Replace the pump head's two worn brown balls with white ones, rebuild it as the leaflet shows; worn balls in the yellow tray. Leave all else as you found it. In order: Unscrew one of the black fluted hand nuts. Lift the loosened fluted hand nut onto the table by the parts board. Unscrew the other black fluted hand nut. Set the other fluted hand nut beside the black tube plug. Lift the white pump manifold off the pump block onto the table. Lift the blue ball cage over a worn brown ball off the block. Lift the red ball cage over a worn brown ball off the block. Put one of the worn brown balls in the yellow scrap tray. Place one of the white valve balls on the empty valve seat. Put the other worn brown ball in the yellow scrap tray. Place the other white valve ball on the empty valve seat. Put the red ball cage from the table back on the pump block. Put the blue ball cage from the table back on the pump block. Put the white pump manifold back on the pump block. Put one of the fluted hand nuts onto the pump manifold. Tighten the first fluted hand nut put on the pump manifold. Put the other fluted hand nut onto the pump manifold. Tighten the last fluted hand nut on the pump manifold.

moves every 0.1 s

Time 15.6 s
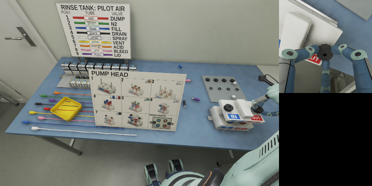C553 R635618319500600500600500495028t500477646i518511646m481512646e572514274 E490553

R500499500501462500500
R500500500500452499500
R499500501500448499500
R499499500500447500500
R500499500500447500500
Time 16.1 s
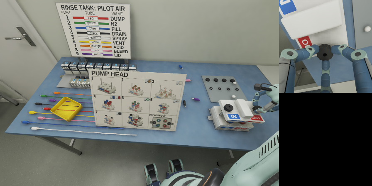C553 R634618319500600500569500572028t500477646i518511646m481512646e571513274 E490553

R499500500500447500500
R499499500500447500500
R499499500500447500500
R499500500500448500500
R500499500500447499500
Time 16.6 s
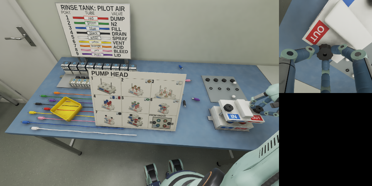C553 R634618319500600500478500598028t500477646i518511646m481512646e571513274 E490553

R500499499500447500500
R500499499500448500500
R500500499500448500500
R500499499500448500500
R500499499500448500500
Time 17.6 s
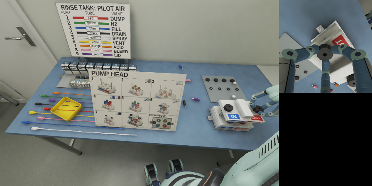C553 R634618318500600500405500468028t500477646i518511646m481512646e571513274 E490553

hold
R500499500500500500500
Rt500517493i481489490m521488489
Rt500506498i493496497m508496497
Rt500499500i501500500m499500500
R500500500t500497500i503501500m497501500
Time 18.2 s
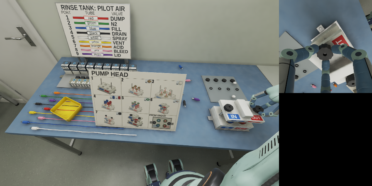C553 R634618318500600500405500467032t500475647i520512647m479513647e571513274 E490553

Rt500496500i503502500m497502500
hold
Rm498501500
Ri503501500m498501500
R500500500500502500500
R500500500500513500500
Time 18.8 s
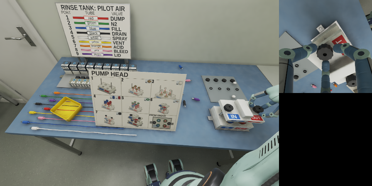C553 R634618318500600500405500469039t500472647i523514646m476514647e571513274 E490553

R500500500500525500500i501501500
R500500500500538500500
R500500500500549500500
R500500500500553500500
R500500500500554501500
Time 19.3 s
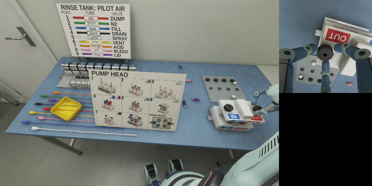C553 R634618318501600500409500541040t500472647i524514647m476515647e571513274 E490553

R500500501500554501500
R501500501500555500500
R500500500500554500500
R500500500500553501500
R500500500500554501500i501500500
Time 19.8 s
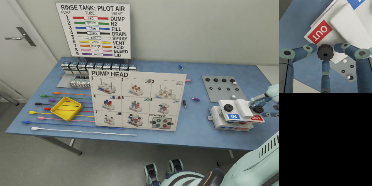C553 R634618318500600500487500599040t500472647i524514646m476515647e571513274 E490553

R500500500500554500500
R500500500500553500500
R500500500500555500500
R500500500500555500500
R500500500500554500500
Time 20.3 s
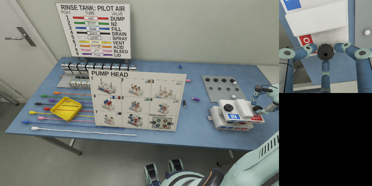C553 R634618318500600500577500563041t500472647i525514647m476515647e571513274 E490553

R500500500500554501500
R500500500500553501500
R500500500500555500500
R500500500500554500500
R500500500500555500500
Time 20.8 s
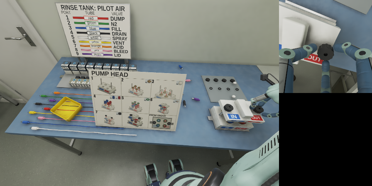C553 R634618318500600500597500477041t500472647i525514647m476515647e571513274 E490553

R500500500500554500500
R500500500500554500500
R500500500500555500500
R500500500500554500500
R500500500500554500500
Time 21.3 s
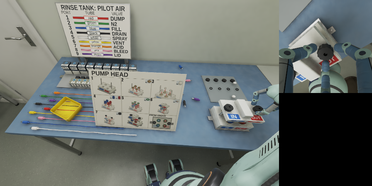C553 R634618318500600500522500402041t500472647i525514647m476515647e571513274 E490553

R500500500500554500500
R500500500500552500500
R500500500500544500500
R500500500500532500500
R500500500500518500500
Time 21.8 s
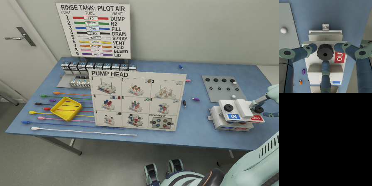C553 R634618318500600500441500420041t500472647i525514647m476515647e571513274 E490553

R500500500500506500500
hold
hold
Rt500505500i496498500m505497500
hold
Rt500505500i496498500m505497500
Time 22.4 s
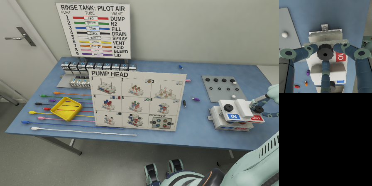C553 R634618318500600500436500423035t500475647i523513647m478513647e571513274 E490553

Rt500501500i496498500
Ri496498500m501499499
R500500500t500502500i499500500m502498499
Rt500506498i495497498m508495497
Rt500510496i490494495m513492494
R500500500500493500500m512493495
R500500500500481500500
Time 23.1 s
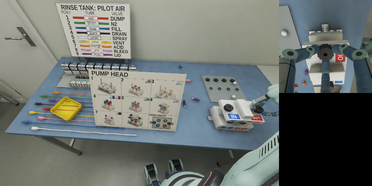C553 R634618318500600500443500418030t500477646i520512646m480512647e571513274 E490553

R500500500500468500500t500508497i491495496
R500500500500456500500
R500500500500448500500i491494496
R500500500500446500500t500509496i489493495m513492494
R500500500500445499500t500511496i488492494m514491493
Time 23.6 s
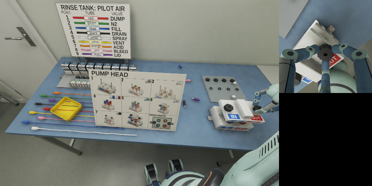C553 R634618318500600500527500404030t500477646i520512646m480512647e571513274 E490553

R500500500500446499500i487492494m515491493
R500499500500446500500
R500499500500445500500
R500500500500446500500
R500500500500446500500
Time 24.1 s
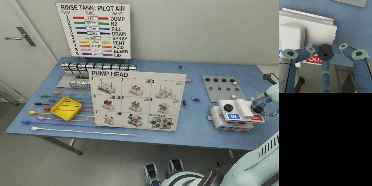C553 R634618318500600500596500471030t500477647i520511646m480512647e571513274 E490553

R500499500500446500500
R500499500500445500500
R500500500500446500500
R500500500500446500500
R500499500500446500500
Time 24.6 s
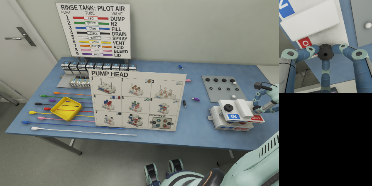C553 R634618318500600500581500558030t500477647i520511646m480512647e571513274 E490553

R500499500500445500500
R500500500500446500500
R500500500500447500500
R500499500500447500500
R500499500501445500500
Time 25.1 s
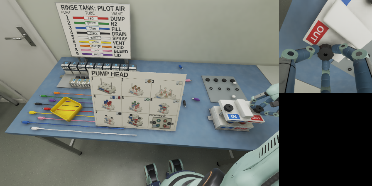C553 R634617318500600500483500598030t500477647i520511646m481512647e571513274 E490553

R500500500501446499500
R500499500500446499500
R500499500500445500500
R500500500500446500500
R500499500500446500500
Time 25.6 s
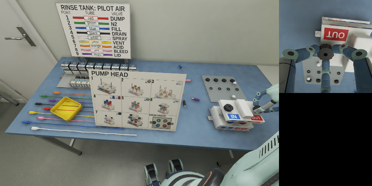C553 R634617318500600500407500537030t500477647i520511646m481512647e571513274 E490553

R500499500500446500500
R500500500500451500500
R500500500500461499500
R500500500500475499500
R500499500500489500500t500509496i489493495m512492495
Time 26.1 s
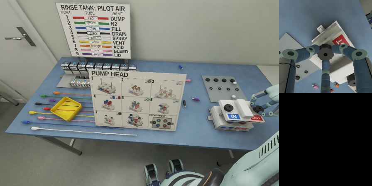C553 R634617319500600500405500469030t500477647i520511646m481512647e571513274 E490553

Rt500508497i491495496m510493496
hold
R500500500500500500500
Rt500504499i495497498m505497498
Rt500500499i500499500m501500500
Rt500498500i502501500m498501500
Rt500496500i503502500m496502500
Rt500496500i504502500
Ri503502500
Rm498501500
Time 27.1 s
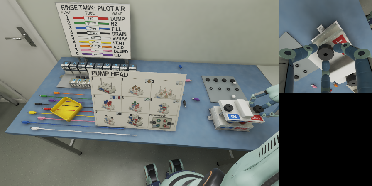C553 R634617319500600500405500468039t500472647i524514647m476514647e571513274 E490553

hold
R500500500500506500500m499500499
R500500500500518500500
R500500500500532500500
R500500500500545500500
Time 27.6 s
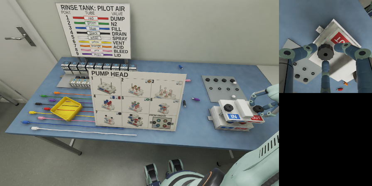C553 R634617319500600500400500494041t500472647i525514647m475514646e571513274 E490553

R500500500500552500500
R500500500500554500500
R500500500500553500500
R499500500500553500500
R499500500500554501500
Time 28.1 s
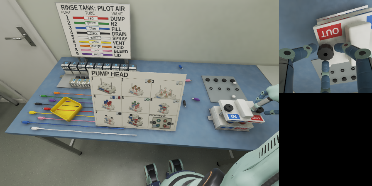C553 R634617318501600500440501580041t500472647i525514647m475514646e571513274 E490553

R500500500500555501500
R501500500500554500500
R500500500500554500500
R499500500500554500500
R500500500500554500500
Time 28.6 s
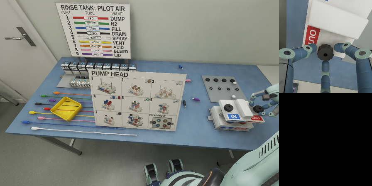C553 R634617318500600500538500593041t500472647i525514647m475514646e571513274 E490553

R500500500500554500500
R500500500500554500500
R500500500500553500500
R500500500501553500500
R500501500501555500500
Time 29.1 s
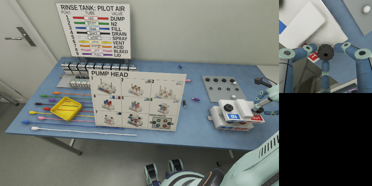C553 R634617318500600500598500517041t500472647i525514647m475514646e571513274 E490553

R500500500500554500500
R500500500500555501500
R500500500500554500500
R500500500500554500500
R500500500500553500500
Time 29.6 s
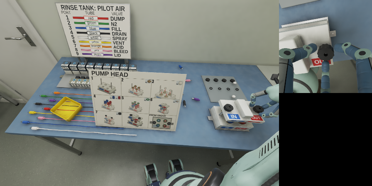C553 R634618319500600500566500425041t500472647i525514647m475514646e571513274 E490553

R500500500500554500500
R500500500500554500500
R500500500500554500500
R500500500500554500500
R500500500500549500500
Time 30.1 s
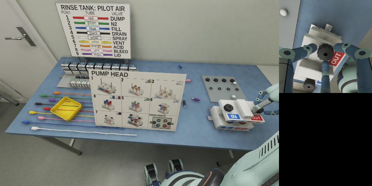C553 R634618318500600500471500404041t500472647i525514647m475514646e571513274 E490553

R500500500500538500500
R500500500500526500500
R500500500500512500500
hold
hold
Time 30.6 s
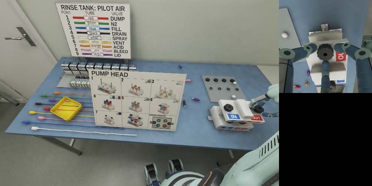C553 R634617318500600500436500423041t500472647i525514647m475514646e571513274 E490553

Rt500505500i496497500m503498500
hold
Rt500505500i496497500m504498500
Rt500501500i495498500m504498500
Ri498499500
Rt500501499m499500500
Rt500506498i494497497m504497498
Rt500510496i489494494m510494495
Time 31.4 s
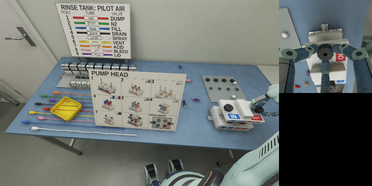C553 R634617318500600500436500423033t500475647i521512647m479512646e571513274 E490553

R500501500500498500500t500513496i486492493m514492494
R500500500500487500500t500512495
R499500500500475500500t500511496
R499500500500461500500t500508497i491494496m508496496
R500500500500451500500
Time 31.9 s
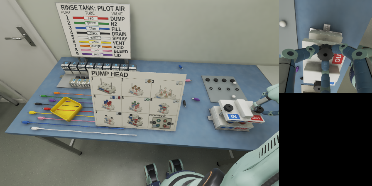C553 R634618318500600500467500406030t500477646i520511646m480511646e571513274 E490553

R500500500500447500500t500509497i490493496m509495496
R499500500500446500500t500510496i488492494m511494495
R499500500500445500500t500511496i487491494m513493495
R500500500500446500500
R500500500500447500500m512493495
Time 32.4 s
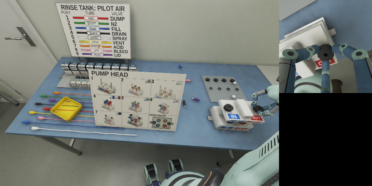C553 R634618319500600500562500422030t500478646i520512646m480512646e571513274 E490553

R500500500500446500500
R500500500500445500500
R500500500500446500500
R500500500500446500500
R500500500500446500500
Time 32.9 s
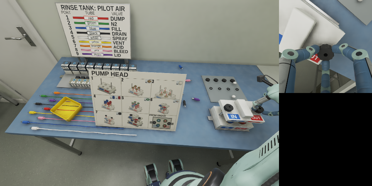C553 R634617318500600500599500512030t500478646i520512646m480512646e571513274 E490553

R500500500500446500500
R500500500500445500500
R500500500500445500500
R500500500500446500500
R500500500500446500500
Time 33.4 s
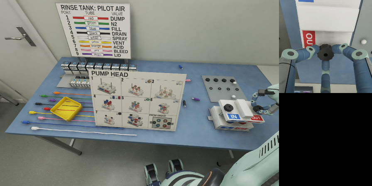C553 R634617318500600500542500591030t500478646i520512646m480512646e571513274 E490553

R500500500500445500500
R499500500500446500500
R499500500501445500500
R500500500501445500500
R500500500500445499500
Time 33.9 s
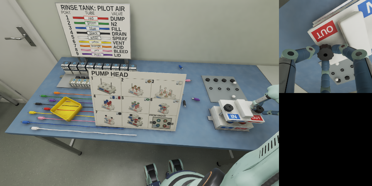C553 R634617318500600500445500583030t500477646i520511646m480512646e571513274 E490553

R499500500500446499500
R499500500500447500500
R500500500500446500500
R500500500500448500500
R500500500500456500500
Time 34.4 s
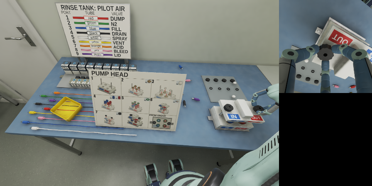C553 R634617318500600500400500508030t500477647i520511646m480511646e571513274 E490553

R500500500500466500500
R499500500500482500500t500509496i490492495m511494495
R499500500500494500500t500507497i492493496m509496496
Rt500508497
R500500500i491494496m509495496
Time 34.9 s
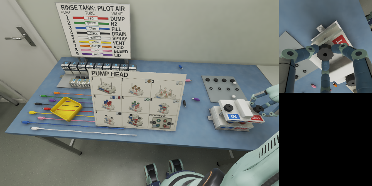C553 R634617318500600500406500467030t500476647i520511646m480511646e571513274 E490553

Rt500507497i493496497m507496497
Rt500502499i497498499m502499499
Rt500499500i501500500m499500500
Rt500497500i503501500m497502500
Rt500496500i503502500m497502500
hold
Ri502502500
hold
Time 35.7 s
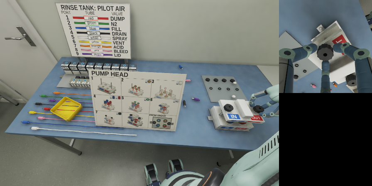C553 R634617318500600500406500467039t500472647i524513647m477514646e571513274 E490553

R500500500500502500500m499500500
R500500500500512500500
R500500500500525500500
R500500500500539500500m499501501
R500500500500549500500
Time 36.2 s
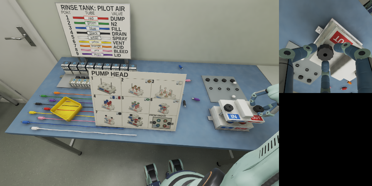C553 R634617318500600500400500503040t500472647i524514647m476514646e571513274 E490553

R500500500500553500500
R500500500500553500500
R500500500500554500500
R500500500500554501500
R500500500500554501500
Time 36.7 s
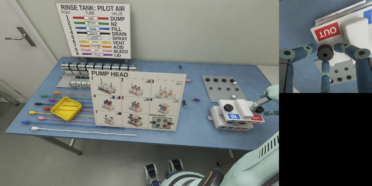C553 R634617318500600500449500586041t500472647i524514647m475515647e571513274 E490553

R500500500500553500500
R500500500500553500500
R500500500500554500500
R500500500500554500500
R500500501500554501500
